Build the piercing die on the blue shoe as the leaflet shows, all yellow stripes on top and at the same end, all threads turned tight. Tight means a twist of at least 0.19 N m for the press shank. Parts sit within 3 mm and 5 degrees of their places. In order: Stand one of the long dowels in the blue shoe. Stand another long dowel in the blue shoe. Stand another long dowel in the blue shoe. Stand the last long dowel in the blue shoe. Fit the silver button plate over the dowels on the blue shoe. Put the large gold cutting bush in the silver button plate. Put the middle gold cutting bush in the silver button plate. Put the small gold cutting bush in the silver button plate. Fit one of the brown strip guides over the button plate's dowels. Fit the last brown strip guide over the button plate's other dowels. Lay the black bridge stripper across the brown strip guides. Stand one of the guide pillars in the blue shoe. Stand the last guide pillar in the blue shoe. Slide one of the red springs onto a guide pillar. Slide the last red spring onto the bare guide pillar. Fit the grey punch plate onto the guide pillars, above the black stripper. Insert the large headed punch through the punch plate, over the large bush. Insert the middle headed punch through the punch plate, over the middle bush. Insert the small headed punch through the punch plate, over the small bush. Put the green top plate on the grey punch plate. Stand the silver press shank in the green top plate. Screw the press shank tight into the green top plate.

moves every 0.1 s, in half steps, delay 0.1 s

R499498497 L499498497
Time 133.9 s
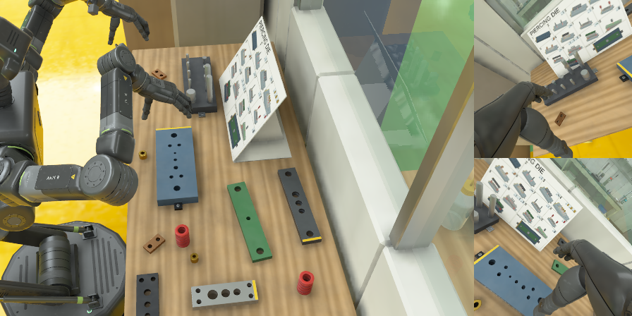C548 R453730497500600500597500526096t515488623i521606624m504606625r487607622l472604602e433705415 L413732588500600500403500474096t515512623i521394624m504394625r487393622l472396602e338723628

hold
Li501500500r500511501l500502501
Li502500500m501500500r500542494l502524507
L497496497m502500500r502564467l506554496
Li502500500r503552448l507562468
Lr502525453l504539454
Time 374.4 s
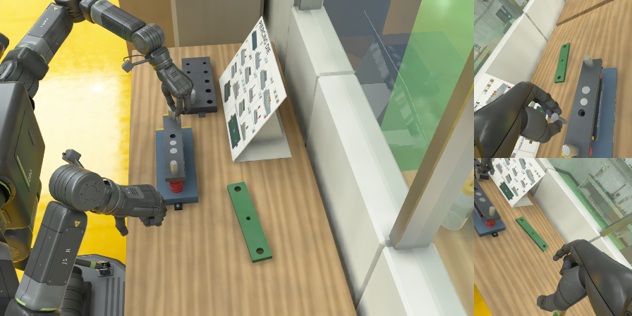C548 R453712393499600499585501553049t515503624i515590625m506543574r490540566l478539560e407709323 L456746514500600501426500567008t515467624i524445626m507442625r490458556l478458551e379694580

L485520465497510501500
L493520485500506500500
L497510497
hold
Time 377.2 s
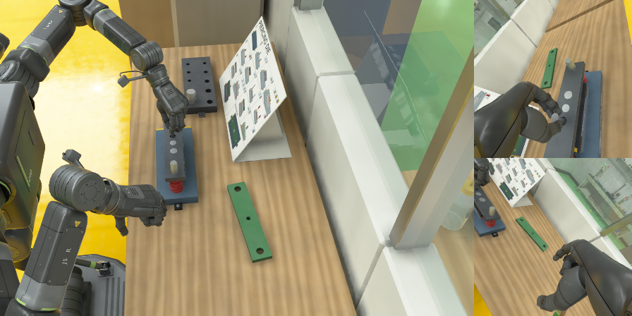C548 R454712393499600499585501553049t515503624i515590625m506543574r490540566l478539560e408709323 L454756509499600497429501571008t516467624i524444626m506443625r490457556l478458551e381697580

L498510499
L498508499
L499508502
L499510502
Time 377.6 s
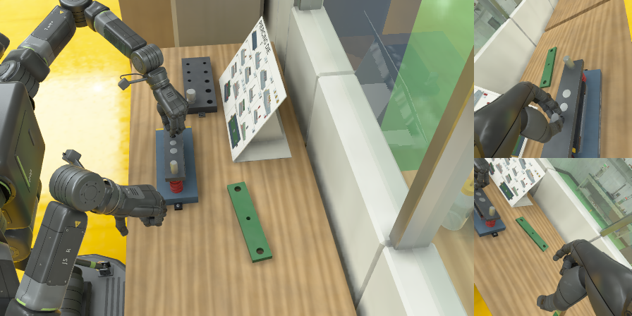C548 R453712393499600499585501553049t515503624i515590625m506543574r490540566l478539560e408709323 L454759509499600497429502571008t517467624i524444626m506443625r490457556l478458551e381698580

L499510502t500487496m500505498
L498510499
L498506499
hold
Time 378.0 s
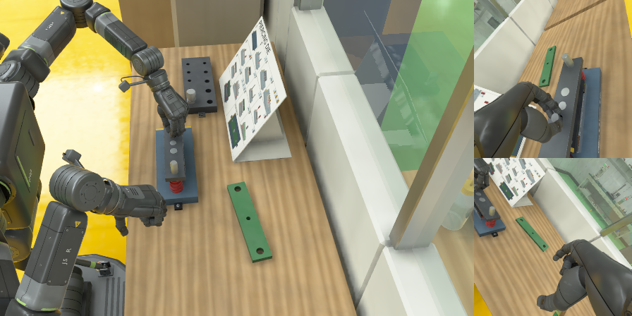C548 R454712393499600499585501553049t515503624i515590625m506543574r490540566l478539560e408709323 L454761509499600497429502571008t516467624i524444626m506443625r490457556l478458551e381699580

L500500500
hold
hold
R518518509504502501500t500498500i500503500 L497498501500498500500t500490498i499505498m499504498
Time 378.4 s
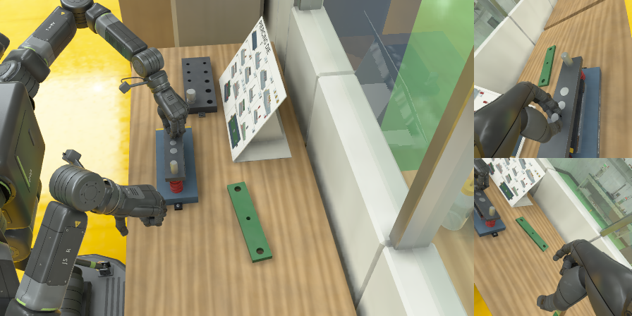C548 R454712393499600499585501553049t515503624i515590625m506543574r490540566l478539560e408709323 L454761509499600497429502571008t516467624i524444626m506443625r490457556l478458551e382699580

R541538517509504505500t500497500 L497498501500496500500t500497499i500502499m500501499
R567562526514508509500 L500498500500498500500t500501500i500499500m500499500
R582576531518510510500 L500498500500502500500t500501500i500499500
R592588535520512509500 L500496500500504500500t500502500i499498500m500498500
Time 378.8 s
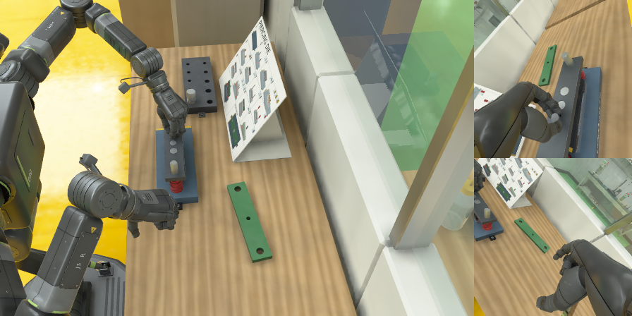C548 R463721397495600507587501550053t515501624i515593625m506543574r490540566l478539560e411715325 L454761509499600497428502570011t516469624i525443626m506441625r490457556l478458551e381699580

R594590535520512509500 L500492500t500502500i500497500m500498500
R594590535521512507500 L506480496500496500500t500506500i500493500m500493500r500501501l500501501
R595590536521512507500 L517468489500488500500t500511500i500486500m500488500r500500503l500500503
R594588533521512507500 L541470474499476502500t500515500i500482500m500484500r500501504l500501504e540468476
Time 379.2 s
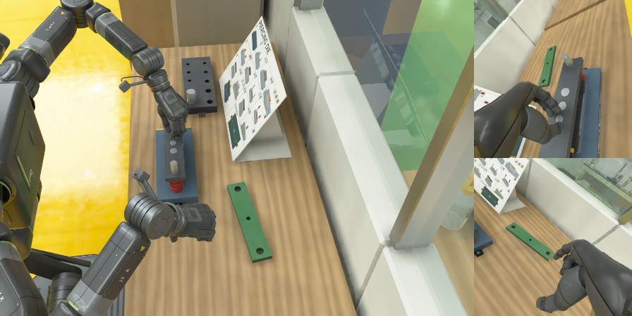C548 R482739405488597521590501543053t515500624i515593625m506543574r490540566l478539560e418724332 L455759509499600497428502569020t515473624i524439626m506437625r490457557l478458551e383697579

R594590535521512507500 L566482458499462502500t500518500i499481499m500483500r500501503l501503504e568460458
R595592536523512506500 L588498442497450501500t500518500i500482499m500482500r500503504l501502505e592458437
R594592535523512506500 L599508435497444501500t500518500i500483500m500483500r500502504l500500503
R590592534521512505500 L605512431497440501500t500510500l500500503
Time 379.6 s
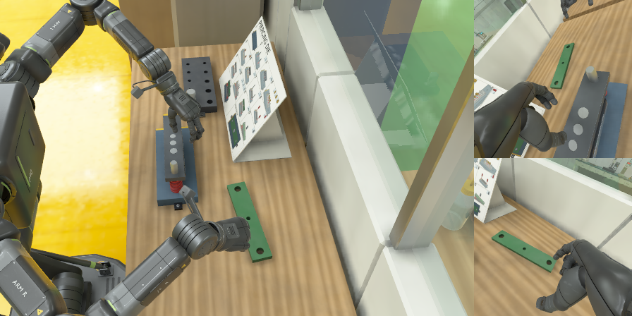C548 R502758413485592537593501536053t515500624i515593625m506543574r490540566l478539560e426734343 L469756500498600495411501546063t515493625i524415625m506415625r490460562l479461557e400690568

R582588531520512503500 L602516432496440501500t500504500r500500502
R567578526516510502500 L602522434496438501500r500500502
R548564519513508500500 L597534437496440499500r500500502l501500501e589516385
R528548512508506501500 L583554445496446499500e577532391
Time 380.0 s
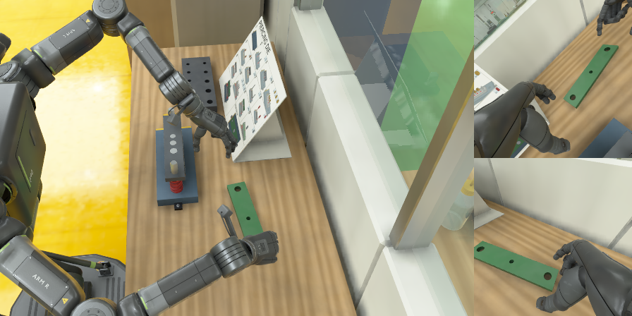C548 R517775419484585549595501530053t515500624i515593625m506543574r490540566l478539560e432743355 L491761486499600492400499506078t515500625i524407626m506407625r490460565l478461559e419690547

R513536507504504499500e504512518 L567570456497452497500e562548403
R505518504 L542576472499464497500e542550428
L521570488501478498500
L507552498499488497500
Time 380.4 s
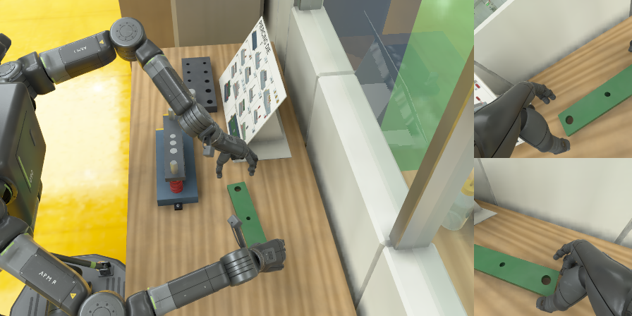C548 R521782420485584552596500528053t515500624i515593625m506543574r490540566l478539560e432744358 L503775478502600490403500477078t515500625i524407626m506407625r490460566l479461560e429699532

L499540502498494499500
L497520501
hold
L499498502
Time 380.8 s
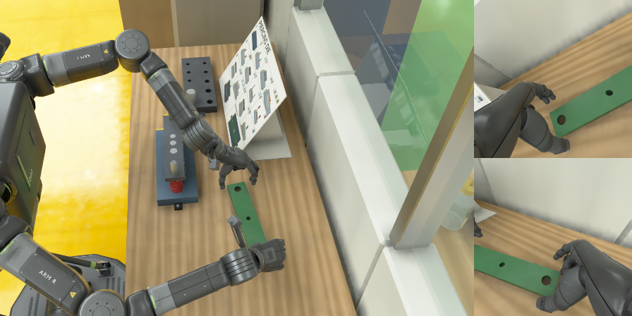C548 R521782420485584552596500528053t515500624i515593625m506543574r490540566l478539560e432744358 L504782477503599490404500473078t515500625i524407626m506407625r490460566l479461560e429703531

hold
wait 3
L495498502
R497498503
hold
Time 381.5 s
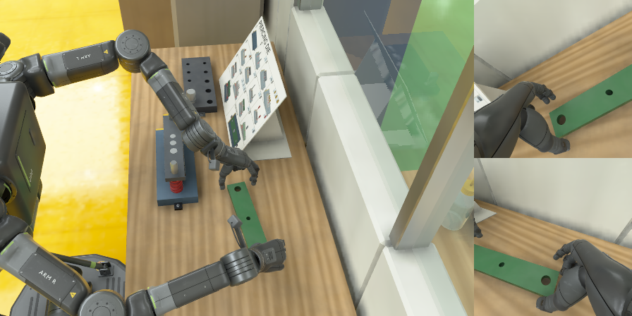C548 R521782420485584552596500528053t515500624i515593625m506543574r490540566l478539560e432744358 L504782478503599490404500473078t515500625i524407626m506407625r490460566l479461560e429703531

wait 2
R495508502t500506500i500495500 L499508504t500496500i500503500m500505500
R493520502 L496520505
R493528502500502500500i500495500 L497528503t500496500i500503500m500505500
R497524501t500505500i499495500 L497522501t500496500i500503500m500505500
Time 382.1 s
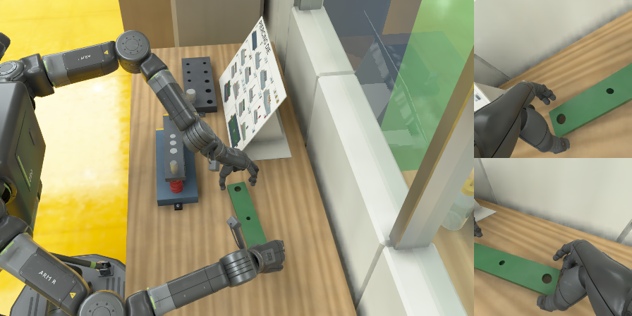C548 R520785420485584552596500528046t515505624i515589625m506543574r490540566l478539560e431746358 L504785478503599490404500473071t515497625i524409626m506411625r490460566l479461560e430705531

R497514501t500505500i499495500 L497512501t500496500i500503500m500505500
R497504501t500505500i500495500 Lt500496500i500503500m500505500
R497496503500500500500t500504500i500495500 Lt500496500i500504500m500505500
Rt500504500i500495500 Lt500496500m500505500
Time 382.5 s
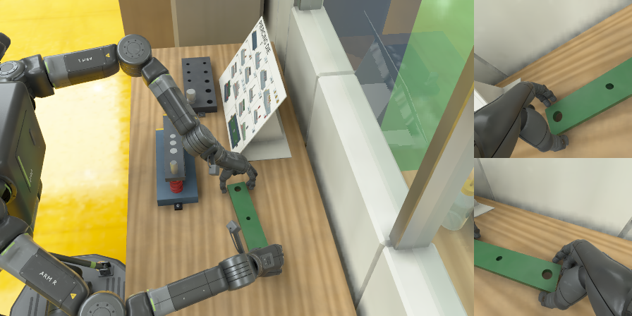C548 R520788420485584552596500527038t515510624i515583625m506543574r490540566l478539560e431747359 L504787478503599490404500473063t515493625i524413626m506417625r490460566l479461560e430706531

Ri500495500 Lt500496500i500504500m500505500
R497498501t500499500i501500500 Lt500496500i500504500m501500500
Rt501515499i502484498m500500499r500500499l501500499 L497498501t500496500i500504500m500499500
Rt503533493i504468492m500500497r500500497l501500497 Lt500496500i500505500
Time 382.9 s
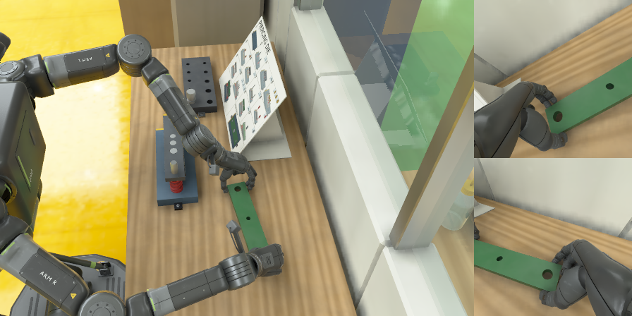C548 R520788421485584553596500527035t515512624i515581626m506543574r490540566l478539560e431747359 L504787478503599490404500473056t515489625i524417626m506419626r490460566l479461560e430706531

Rt504545486i505456484 Lt500501500i500505500
Rm500500497r500500497 Lt500493499i499504499m500504499
Rt504545484i505455482m500500497r500500497l501500497 Lt501475495i499512498m500513497r500499498l500500498
Rm500500497 Lt503459488i498519496m499520494r500500497
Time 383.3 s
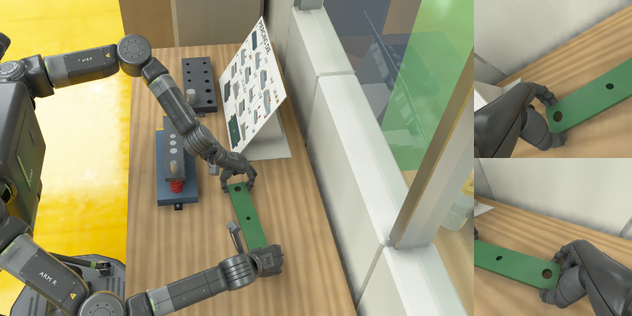C548 R520788420485584552596500526031t516515624i518579625m506543571r490540563l479539557e431747358 L504787478503599490404500473053t515487624i524420625m506419625r490460566l479461560e430707531

Rm500500497r500500497 Lt504456486i498522496m499521494l501500497
Rm500500497r500500497l500500498 Lt504455485i498525495m499523493r500500497
Lm500524493r500500497l501500498
Rm500500497r500501497l500501498 Ll500500498
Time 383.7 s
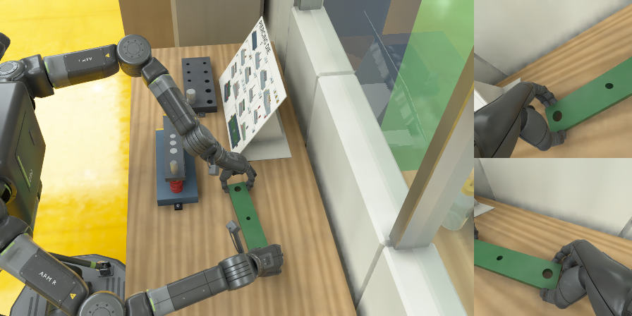C548 R520788420485584552596500527031t515515624i516579625m506543567r490540559l479539554e431747359 L504787478503599490404500473049t515485624i524420625m506420625r490460562l479461557e430707530

R499496502 Lt504455484r500500497l500500498
hold
Rt505544484i506455483m500501498r499501499l500501499 Lm499523493r500499497l500499498
L497498501501500498500
hold
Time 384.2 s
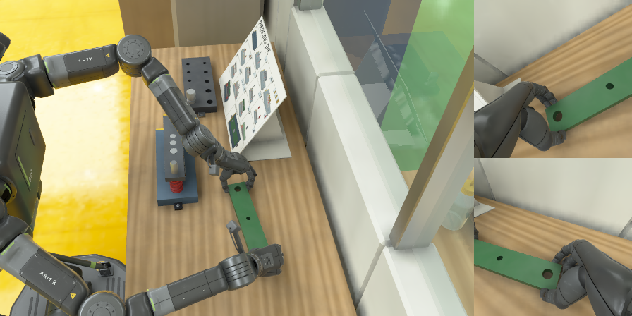C548 R520788421485584552596500527032t514515624i514579625m506544563r490541557l479541551e431747359 L504787478503599490404500473049t515485624i524421625m507421625r491459558l479460553e430707530

Rm500501499r500502499l500501499 Lr499499498l500499498
R498494499 L497494503
R495478502 L492478506e499482504
R487456508 L486456510t504455484r500498499l500499499
R467430520 L469430523
